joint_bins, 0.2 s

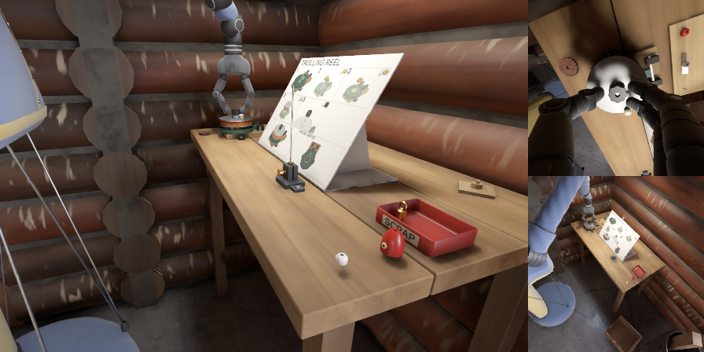R joints 129 -15 -141 95 -25 33 -134, 710 212 941, -1 0 -100, 91 -41 -1, 37, tips 0 -31 176, 15 29 178, -15 29 178. Torso joints 666. Base. Camera 404 -792 1083, 36 86 -36, 92 -38 0

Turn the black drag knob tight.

128 128 128 128 128 128 128 26 128 134 128 128 124 128 128 123 128 128 128 128 128
